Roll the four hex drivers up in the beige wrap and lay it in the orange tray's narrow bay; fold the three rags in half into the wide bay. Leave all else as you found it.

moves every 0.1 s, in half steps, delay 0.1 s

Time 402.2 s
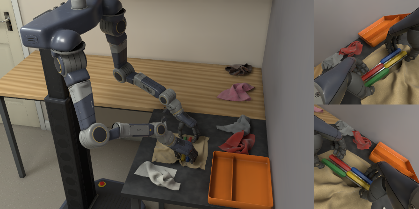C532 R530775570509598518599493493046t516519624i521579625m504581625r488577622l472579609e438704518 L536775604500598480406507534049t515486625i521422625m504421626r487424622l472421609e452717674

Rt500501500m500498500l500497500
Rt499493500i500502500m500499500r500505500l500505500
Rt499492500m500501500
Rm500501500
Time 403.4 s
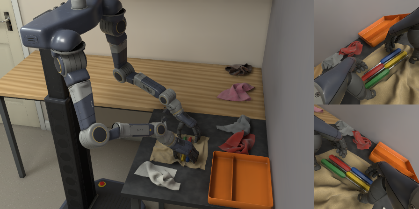C532 R530775570509598518599493493069t515505624i521589625m504590625r488589622l473589609e438704518 L536775604500598480406507534070t515496624i521411625m504411626r487410622l472410609e452717674

hold
hold
hold
Lt500499500
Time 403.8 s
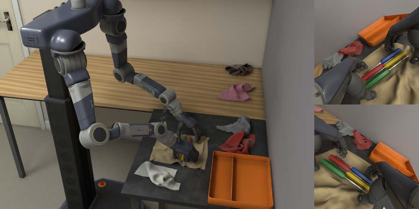C532 R530775570509598518599493493071t515504624i521590625m504591625r488590622l472592608e438704518 L536775604500598480406507534074t515498624i521410625m504410626r487409622l472408608e452717674

hold
hold
R498486500 L498484500
R498472502 L498472500t500498501
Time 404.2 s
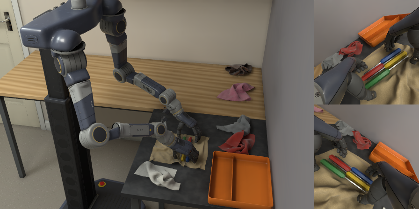C532 R530775570509598518599493493071t515504624i521590625m504591625r488590622l472592608e438704518 L536775604500598480406507534073t515498624i521410625m504410626r487409622l472408608e452717674

R498472502 L496472502t500499500
R498478500 L496478502
R504484496498500502500 L504484502502502500500
R511488493496500504500 L514488503504502500500
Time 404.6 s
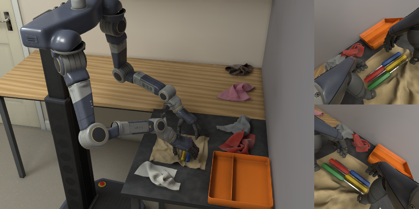C532 R529770570509598518599493493071t515504624i521590625m504591625r488590622l472592608e437703516 L535770604500598480406507534072t515497624i521410625m504410626r487409622l472408608e452716675

R523490488492498503500 L524492504508502499500
R531494482488498503500 L536492503512502499500
R538496479486496505500e556468498 L546494503516502499500
R540494477485496507500e560464499 L548494504516502497500
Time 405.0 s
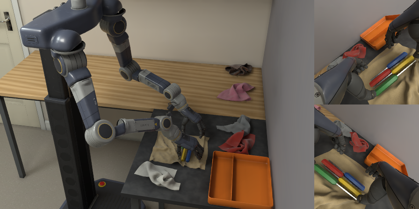C532 R535768566505599511600495494071t515504624i521590625m504591625r488590622l472592608e444699516 L542768605500599488407504537072t515497624i521410625m504410626r487409622l472408608e461715677

R527494484490498503500e538478503 L530494502510502497500
L508496501
hold
L496498502500500500500
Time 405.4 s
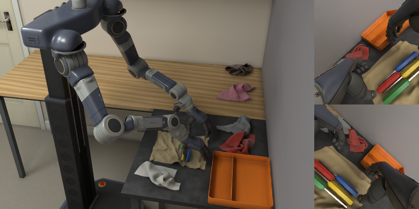C532 R540768563503600505600498496071t515504624i521590625m504591625r488590622l472592608e452694516 L548768605501600494407503538072t515497624i521410625m504410626r487409622l472408608e471712677

hold
hold
hold
L498498500
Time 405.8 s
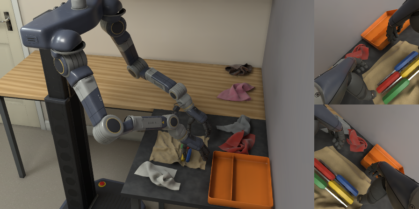C532 R540768563503600505600497496071t515504624i521590625m504591625r488590622l472592608e452694516 L548768605500600494407502538072t515497624i521410625m504410626r487409622l472408608e471711677

hold
hold
hold
hold
R504502498t500509500i500492500m500492500r500492500l500492501 L504502500t500491500i500508500m500508500r500508500l500507501
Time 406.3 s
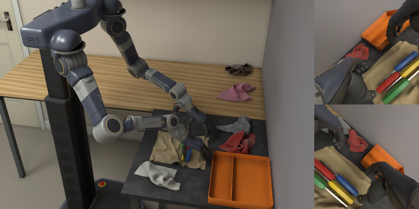C532 R540768563503600505600497496071t515504624i521590625m504591625r488590622l472592608e452694516 L548768605500600494407503538072t515497624i521410625m504410626r487409622l472408608e471712677

R508504497t500513500i500488500m500488500r500489500l500488501 L510504499t500487500i500512500m500512500r500511500l500511501
R512504495t500512500i500488500m500488500r500489500l500488500 L514506499t500488500i500512500m500512500r500511500l500513500
R513506493t500511500i500488500m500488500r500488500l500489500 L514506501t500489500i500512500m500512500r500512500l500511500
R512506495t500509500i500488500m500488500r500488500l500488500 L512506499t500490500i500512500m500513500r500512500l500512500
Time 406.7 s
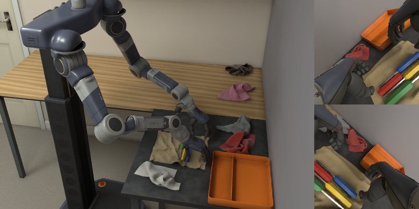C532 R542769562503600505600497496046t515516624i521577625m504578625r488579622l472578609e453694516 L551769605500600494407502538047t515484624i521423625m504422626r487421622l472421609e473711677

R510504495t500509500i500489500m500488500r500488500l500490500 L512506499t500491500i500512500m500512500r500513500l500511500
R510504495t500509500i500494500m500495500r500494500l500495500 L512504499t500491500i500506500m500506500r500506500l500505500
R512504495t500503500i500496500m500496500r500496500l500497500 L512504501t500500499i500502500r500504500l500503500
R512506495t500504500 L512506499t500496499i499504499m500503499
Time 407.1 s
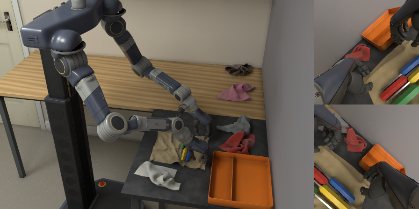C532 R545770561503600505600497496023t515527624i521565626m504566625r488566622l472568609e455693518 L554770605500600494407502538023t515473624i521435626m504435626r487434622l472432609e477709676

R510506495t500503499i500497499 L512506499t500501500i500501500m500501500
Rt500502500i499500500 L506502500t500496499i500502499m500502499
R500498500i500501500 Lt500494499i500503499
Lt500501500i499500500m499500500
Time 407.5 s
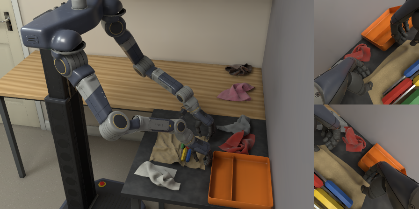C532 R548771560503600505600497496019t515530624i521563625m504564625r488565622l472566609e457693519 L556772605500600494407502538019t515471623i521437625m504437625r487435622l472434609e479708676

Lt500499500i500501500m500501500
Lt500497500i500502500
R498500500
Lt500501501i500497501m500499500
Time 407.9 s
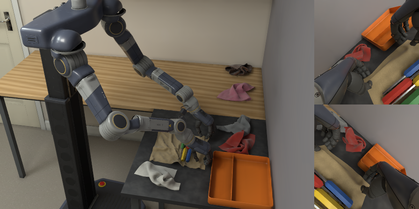C532 R548771560503600505600497496020t515530624i521564625m504564625r488565622l472566609e457693519 L556771605500600494407503538015t515468623i521440625m504438625r487435622l472434609e479708676

hold
L498500500
R496506500 L500506500
R496512502 L500512500
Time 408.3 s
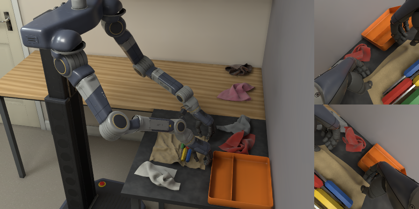C532 R548772560503600505600497496020t515530624i521564625m504564625r488565622l472566609e457693519 L556772605500600494407503538019t515470624i521436626m504437625r487435622l472434609e479708676

R496514502 L500514502
R496514500 L498514500
R498514500 L498514500
R498512502 L498512500
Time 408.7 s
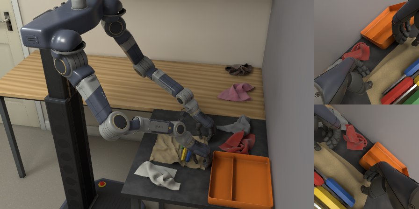C532 R547775560503600505600497496020t515530624i521564625m504564625r488565622l472566609e457694520 L556775605500600494407503538019t515470624i521436626m504436625r487435622l472434609e479709675

R496508502
L498504502
hold
R498504500
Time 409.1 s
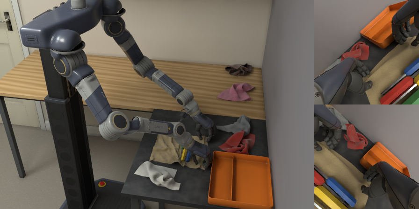C532 R547776561503600505600497496019t515530624i521564625m504564625r488565622l472566609e457695521 L556776605500600494407503538018t515470624i521436626m504437625r487435622l472434609e479709674

Rt501503500i500496500m500496500r500495500l500495500 Lt500497501i500505500m500503501r500505500l500505500
R496504500t500504500i500495500m500495500r500494500l500494500 Lt500496501i500506500m500504501r500506500
R494504500t500504500i500495500m500495500r500494500l500494500 L496504502t500495500i500506500m500505500r500506500l500506500
R494504502t500504500i500495500m500495500r500494500l500494500 L494504502t500493500i500506500m500506500r500506500l500506500
R494504502t500504500i500495500m500495500r500494500l500494500 L494504502i500506500m500506500r500506500l500506500
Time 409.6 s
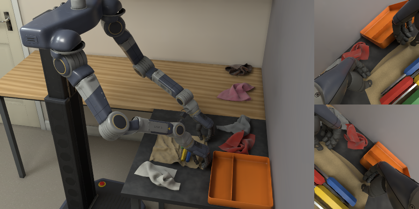C532 R547776561503600505600497496010t515534624i521559625m504558625r488558622l472560609e457695521 L556776605500600494407503538009t515466625i521442626m504441625r487442622l472440609e479709674

R494504502t500504500i500495500m500495500r500494499l501494500 L494504502t500494500i500507500m500505500r500506499l500506500
R492504499t500504500i500494500m500496500r500494499l501494500e502496498 L492504501t500493500i500507499m500505500r500506499l500506500
R492504499t500504500i500494499m500496500r500494500l500494500e502496498 Lt500492499i500507498m500505500r500506500l500506500
R494504500t500504500i500493498m500496500 L494506504t500492499m500506499
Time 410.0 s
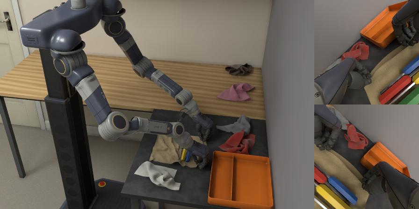C532 R546776561503600505600497496000t515538624i521554626m504552625r488550621l473552610e457695521 L555776605501600494407503538000t515461626i521447626m504447626r487450621l472448610e478709674

Rt500505500m500495500 L494506504t500495498i499504499m500502499
Rt500502500i499495499m500497500 Lt501487495i499508497m500503498
Rt501510497i499494498m500498499 L496506502t502479492i498512495m500505497
Rt502518493i498490496m501496497 Lt503475490i498514494m501506497
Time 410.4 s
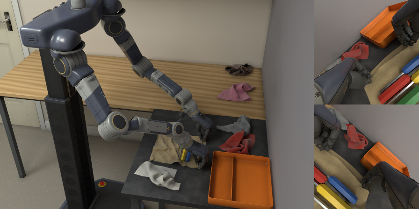C532 R546776561503600505600497496000t515539625i522551626m504550626r488547622l472549610e457694520 L555776605501600494407503538000t515461625i521449626m504449625r487453622l472451609e478709675

Rt503524490i498487495m501494497
hold
R492500501 L496500504
R488492501 L492492505500502498500
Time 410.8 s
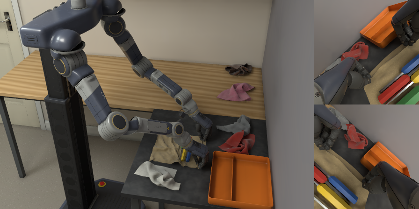C532 R546776561503600505600497496000t514540625i520550626m504550625r488547622l472549610e457694520 L555776605501600494407503538000t513460625i518448626m505450625r487453622l472451609e478709675

R484486501498500496500 L488484505500502496500
R482482501498500494500 L486480505498500494500e481508511
R478482502499500492500 L481480507499500492500e473510508
R478482502497500490500 L479482506499500490500e464512503
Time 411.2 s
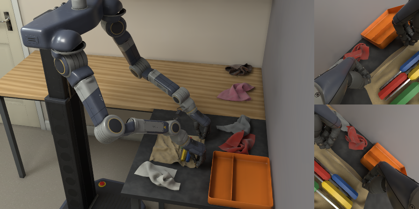C532 R543773561506600504600494496000t514540625i520550626m504550625r488547622l472549610e452696518 L553773606504600493408506539000t513460625i518448626m505450625r487453622l472451609e474711676

R478484502497500488500 L477486508499500488500
R475484506497500486500 L475486506497500486500
R482488505497500490500 L482488503497500488500
L492492501
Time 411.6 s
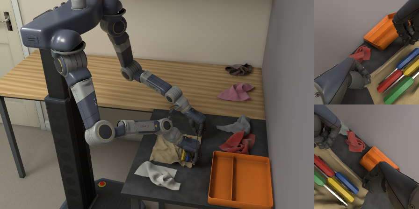C532 R539770562515599503599486496000t514540625i520550626m504550625r488547622l472549610e443701517 L549770607512599492409515538000t513460625i518448626m505450625r487453622l472451609e462714676

hold
hold
R500498500
hold
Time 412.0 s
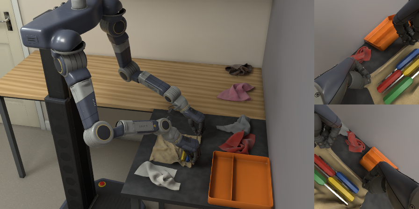C532 R538770562516599502599484497000t514540625i520550626m504550625r488547622l472549610e442702518 L548769607515599491409517538000t513460625i518448626m505450625r487453622l472451609e460715675

hold
R496496500
hold
hold
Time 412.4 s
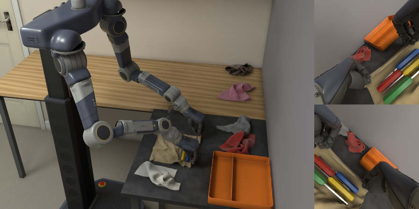C532 R538769562516599502599484496000t514540625i520550626m504550625r488547622l472549610e442702517 L548769607515599491409517538000t513460625i518448626m505450625r487453622l472451609e460715675

hold
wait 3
R492496501500502494500 L492496503500500496500
R486494503499502490500 L484494505499500492500
R484492505497500488500e471516506 L479492506497498490500
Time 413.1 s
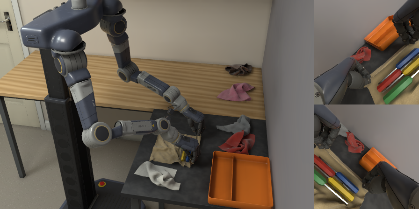C532 R537769562519598502598481496000t514540625i520550626m504550625r488547622l472549610e440703518 L547769607517598491410519538000t513460625i518448626m505450625r487453622l472451609e458716675

R484492505497500488500 L481492507497498490500e450510478
R484496503499500488500 L484494505499500490500e461504489
R484500505499500490500 L484496505499500488500e470500498
R482500505497500490500 L484498505497500488500e481496515
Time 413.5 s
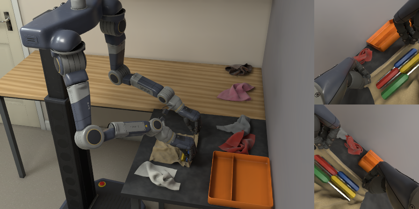C532 R534767563527596500596473496000t514540625i520550626m504550625r488547622l472549610e433706520 L544767608525596489411527537000t513460625i518448626m505450625r487453622l472451609e447718671

R482500505497500490500 L482502505497500490500
R482504505497500490500 L480504504499500490500
R480506504497500490500 L479504506499500490500
R480506504497500490500 L479506506497500490500
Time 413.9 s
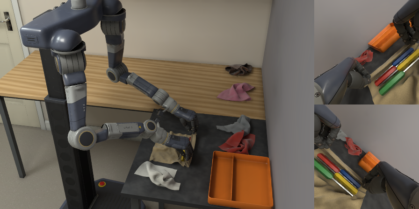C532 R531768564535594498594465497000t514540625i520550626m504550625r488547622l472549610e424710524 L541768608533594488414535537000t513460625i518448626m505450625r487453622l472451609e444717675

R482506505499500490500 L480508504497500492500
R488504503 L486506501
R496502502500500498500 L494502500500500498500
hold
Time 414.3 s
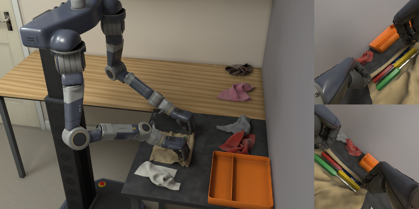C532 R528769565540592497592460497000t514540625i520550626m504550625r488547622l472549610e417713529 L538769609537592486416540536000t513460625i518448626m505450625r487453622l472451609e441715679

R498500500
hold
L496500502
R494500502 L494502502
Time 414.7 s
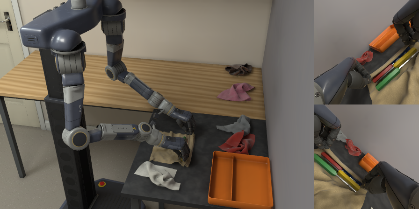C532 R528769564540592497592460497000t514540625i520550626m504550625r488547622l472549610e417713529 L538769609538592486416540536000t513460625i518448626m505450625r487453622l472451609e442715679

R490504501 L490504503
R488504501 L488506503e507496515
R488504501498500500500 L490504503e509496515
L494504504
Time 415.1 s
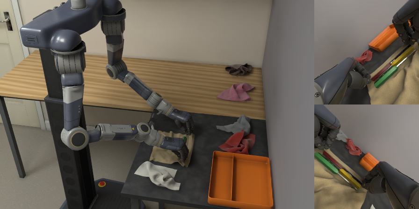C532 R526770565540592497591460497000t514540625i520550626m504550625r488547622l472549610e416713529 L536770609538592486416540536000t513460625i518448626m505450625r487453622l472451609e442715681

hold
hold
L498498500
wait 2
R498500500
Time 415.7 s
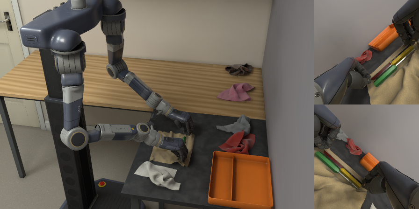C532 R526770565540592496592460498000t514540625i520550626m504550625r488547622l472549610e415713529 L536771609538592486416540536000t513460625i518448626m505450625r487453622l472451609e443715682

hold
R498500500
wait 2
R496500502500500502500t503520492i500490496m500496497r500502500l500502500 L496500502500500502500t504479492i502513495m500503498r500498500l500498500
R492500501502500504500t502506497i501502500m500506500r499508500l498509501 L492500501500500504500t503493497i502501499m499494500r500492500l499493501e511496513
R490498503502498504500t501490499i501515500m500513500r499518501l499520501 L490498501502500504500t501510499i502489500m499485500r499483500l499482501e517494517
R490498503502498504500t501485500m500517501r500519500l500521500 L492498501502500504500t501516499i500483499m500484500r500482500l500482500e515494515
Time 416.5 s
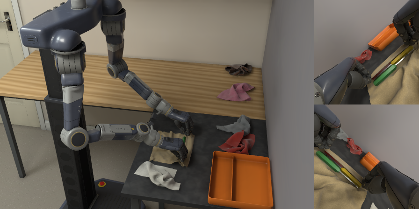C532 R525771565539592497592461497000t514539625i520550625m504551625r487550622l472552610e416713529 L535771610536592486415539536000t514459625i521448626m504448625r487450622l472448610e444714683

R492500501502500504500t501483500i500518498m500514500l501513499 L492498501500500504500t500518500i500484499m500488500e513494513
R492500501502500504500t500491500i500510499r501506499l502505499 L490500503500500504500t500509500i500491500r501493500l501493499e513494515
R490498503500500504500t500498500i500504500l501501499 L490500503502500504500i500498500e515494515
R490498503500500504500r500501500 L492500501502500504500e515494511
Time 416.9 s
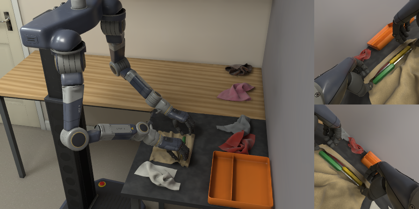C532 R524771565536593498593464497030t515524624i521569625m504569625r487569622l472571610e416712526 L533771610533593487414536536029t515476624i521430625m504431625r487432622l472430610e447713687

L494498500e510496507
Le504500502
hold
hold
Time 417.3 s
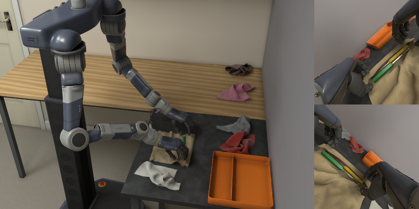C532 R522771566534594498594466497030t515524624i521569625m504570625r487569622l473572609e416711525 L532771610531594488413534537030t515476624i521431625m504431625r488431622l472428609e449712689

R502490500501494514500t500496500i500504500m500504500r500505500l500504500 L502490500505506512500t500504500i500495500m500495500r500495500l500496500
R504482500502486528500t500495500i500505500m500505500l500505500 L504482498510514527500t500505500l500495500
R508480505502484532500r500504500 L503480492512518529500
R510482507502486530500 L503482490512516527500
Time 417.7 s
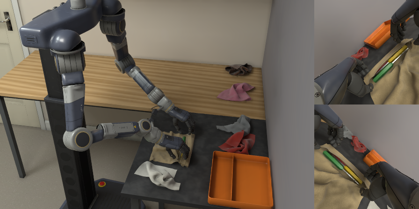C532 R522769566524597500597476502036t515522624i521572625m504573625r487573622l472575609e424707518 L532769610522597490412524542037t515479624i521427625m504427625r488427622l472425609e456710691

R507482509502486528500 L503484488510514527500
R505484508502486526500 L503484488508512525500
R505488508502490522500 L503488490506510521500
R507492509502492520500e561454493 L503492490507510517500
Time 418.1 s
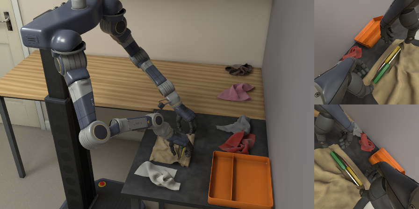C532 R524766567502600502599498513040t515520624i521574625m504574625r487575622l472577609e442695509 L533766608501600497415502553040t515481624i521426625m504426625r488426622l472423609e475703693

R507494509501492516500 L503494490507508515500
R509496509501494512500 L505494488505506512500
R507496509501496508500 L505496488501504508500
R509496509500496506500 L505498486500502504500
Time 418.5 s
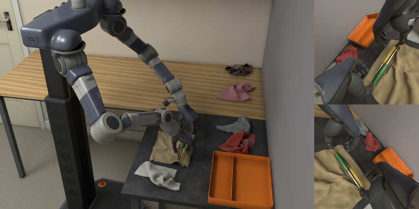C532 R526765569489599503598510519040t515520624i521574625m504574625r487575622l472577609e453687509 L534765606489599502419490558040t515481624i521426625m504426625r488426622l472423609e485698691

R515500509 L509502485500502502500
R523506510 L515504481
R525510508 L519508481
R524514506 L519514485e522494478
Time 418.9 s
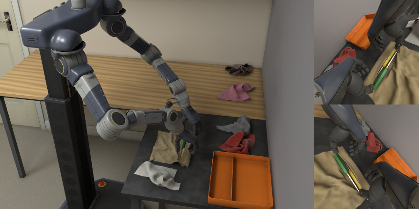C532 R529765571486599503597513520040t515520624i521574625m504574625r487575622l472577609e458686512 L536765602487599502420488559040t515481624i521426625m504426625r488426622l472423609e490697687

R512520503 L511520491
R502524502 L500524498
R498516500 L496516500
hold
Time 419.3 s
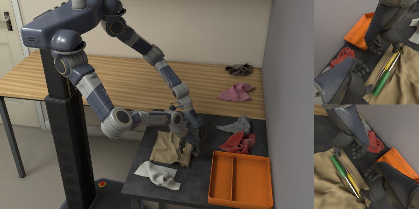C532 R533770572486599503597513520040t515520624i521574625m504574625r487575622l472577609e460687515 L539770600486599502420488559040t515481624i521426625m504426625r488426622l472423609e492697684

hold
R490500501 L492500503
R484500505 L484500505
R480498504e494500494 L480500504
